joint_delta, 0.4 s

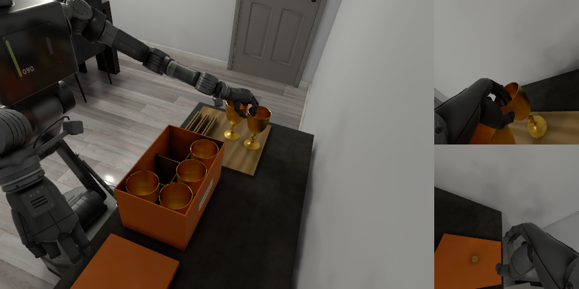R joints 96 57 -85 87 -116 75 -129, 579 -370 335, 0 0 -100, 94 -33 0, 52, tips 15 14 124, 24 80 125, 6 80 125, -10 40 66, -22 39 60. L joints 46 35 -39 76 -4 -66 66, 661 398 181, 36 25 -90, -73 -53 -44, 19, tips 15 -29 124, 24 -63 126, 6 -63 125, -10 -40 66, -21 -39 60. Torso joints 376. Base. Camera 887 -503 826, -27 69 -67, 90 43 9

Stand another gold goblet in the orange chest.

Rt500500500i500499500m500500500r500501500l501500500 L494497499493492509507487t499495500i500509500m500508500r500500499l500500499 B500500500
